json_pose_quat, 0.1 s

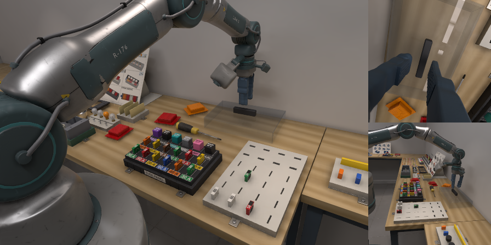R 708 -304 90, -1 0 -100, -94 34 1, 33. Base. Camera -175 -318 504, 84 24 -49, 23 -97 -9
{"arm": {"position": [0.708, -0.304, 0.090], "rotation": [0.002, 0.577, -0.817, -0.003], "gripper": 0.033}, "base": [0.000, 0.000, 0.000]}

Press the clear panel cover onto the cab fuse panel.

{"arm": {"position": [0.708, -0.303, 0.090], "rotation": [0.000, 0.577, -0.817, -0.001]}}
